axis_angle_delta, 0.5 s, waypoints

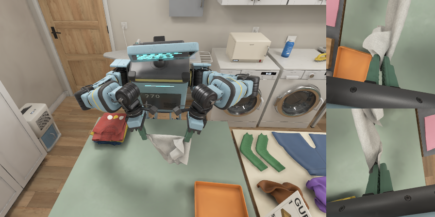R 545 -32 284, 11 24 -96, 99 -1 11, 2. L 546 150 285, 11 -23 -97, -99 -2 -11, 7. Base. Camera 1082 93 869, -78 -6 -62, -7 100 -1

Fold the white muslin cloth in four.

right position: 0.0 0.0 0.0; rotation: -0.32 -0.70 -0.64 0.1; gripper: 0.0
left position: 0.0 0.0 0.0; rotation: -0.01 -0.10 1.00 0.1; gripper: 0.4
base: 0.0 0.0 0.0
